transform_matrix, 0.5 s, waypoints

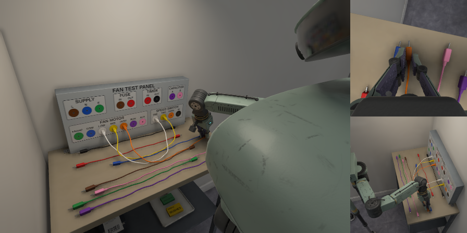R 687 -297 36, 15 -43 -89, -97 -24 -5, 12. Base. Camera 122 272 529, 74 -49 -46, -52 -85 7
matrix: 0.191 -0.970 0.148 0.687 -0.870 -0.237 -0.433 -0.297 0.455 -0.046 -0.889 0.036; gripper: 0.012
base: 0.000 0.000 0.000

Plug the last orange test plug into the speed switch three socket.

matrix: 0.597 -0.730 0.332 0.736 -0.657 -0.683 -0.319 -0.261 0.460 -0.027 -0.888 0.077; gripper: 0.000
